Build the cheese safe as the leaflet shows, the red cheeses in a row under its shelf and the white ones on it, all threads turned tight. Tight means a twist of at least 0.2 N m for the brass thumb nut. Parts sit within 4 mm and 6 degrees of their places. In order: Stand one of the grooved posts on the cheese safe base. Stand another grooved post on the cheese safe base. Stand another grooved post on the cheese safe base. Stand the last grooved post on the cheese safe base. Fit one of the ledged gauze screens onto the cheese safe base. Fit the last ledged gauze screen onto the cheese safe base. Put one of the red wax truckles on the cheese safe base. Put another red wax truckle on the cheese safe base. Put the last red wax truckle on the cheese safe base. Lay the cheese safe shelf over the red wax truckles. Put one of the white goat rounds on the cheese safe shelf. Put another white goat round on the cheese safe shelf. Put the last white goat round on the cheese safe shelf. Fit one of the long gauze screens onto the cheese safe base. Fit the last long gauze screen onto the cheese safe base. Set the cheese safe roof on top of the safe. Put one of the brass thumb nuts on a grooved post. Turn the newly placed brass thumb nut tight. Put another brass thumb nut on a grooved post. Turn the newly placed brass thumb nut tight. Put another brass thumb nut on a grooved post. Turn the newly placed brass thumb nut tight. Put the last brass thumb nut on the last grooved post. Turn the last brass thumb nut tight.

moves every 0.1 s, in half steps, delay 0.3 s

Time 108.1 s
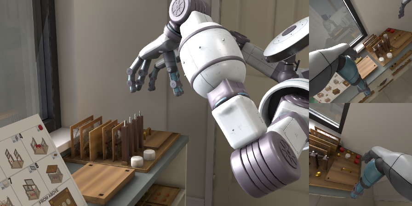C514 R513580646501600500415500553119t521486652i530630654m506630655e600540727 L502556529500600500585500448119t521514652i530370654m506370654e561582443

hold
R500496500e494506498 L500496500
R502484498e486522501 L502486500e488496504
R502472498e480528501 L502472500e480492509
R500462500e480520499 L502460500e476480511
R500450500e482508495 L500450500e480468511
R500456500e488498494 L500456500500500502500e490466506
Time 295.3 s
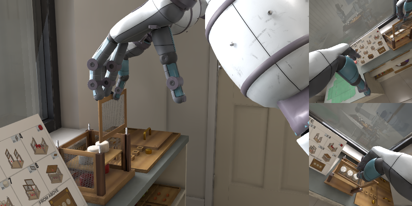C514 R470562532496600504406495533000t522548654i534568654m510567655e553492622 L494536415500600500595500468119t521514652i530370654m506370654e576562353

R501518502
R500518500
R500520500
R500518500
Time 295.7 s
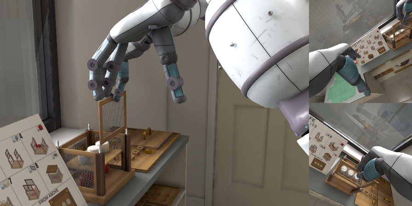C514 R470564532497600504405496531000t522548654i534568654m510567655e552494623 L494536415500600500595500468119t521514652i530370654m506370654e576562353

R500510500
R500504500
Rt500513495m498491495
hold
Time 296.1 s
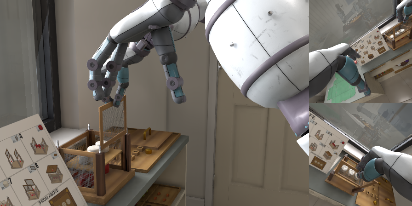C514 R470567532497600504405496531000t522548654i534568654m510567655e551495623 L494536415500600500595500468119t521514652i530370654m506370654e576562353

hold
R500500500501498502500
R500500500499498503500
R500502500498498501500
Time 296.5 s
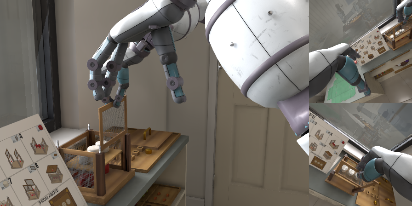C514 R470568532497600504405496531000t521548653i534568654m508567654e551496623 L494536415500600500595500468119t521514652i530370654m506370654e576562353

R501504502
R501506502e501496497
R500506500
R499506498
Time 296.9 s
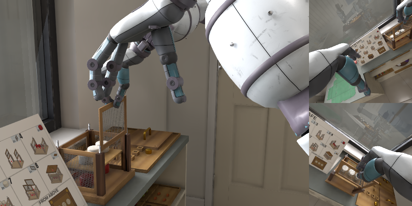C514 R470568532496600503405495530000t521548653i534568654m508567654e552496624 L494536415500600500595500468119t521514652i530370654m506370654e576562353

R500504500
R500504500
hold
hold
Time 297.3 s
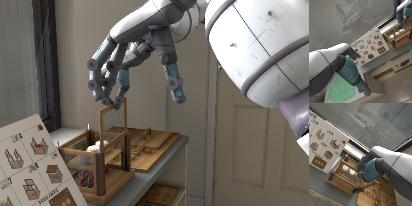C514 R470569532496600503405495530000t521548653i534568654m508567654e552496624 L494536415500600500595500468119t521514652i530370654m506370654e576562353

hold
R500494500
R500486500
R500484500
R501486502
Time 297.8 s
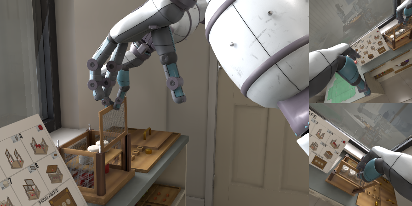C514 R470570532496600503405495530000t521548653i534568654m508566654e552496624 L494536415500600500595500468119t521514652i530370654m506370654e576562353

R501490502
hold
Rm500493497
hold
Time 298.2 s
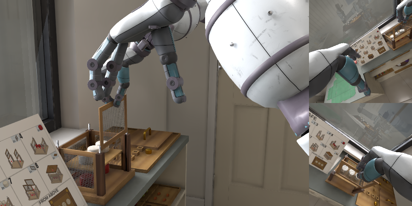C514 R470567532496600503405495530000t521548653i534568654m508566654e552495624 L494536415500600500595500468119t521514652i530370654m506370654e576562353

hold
R500506500498498501500
R500510500496496500500
R498508501
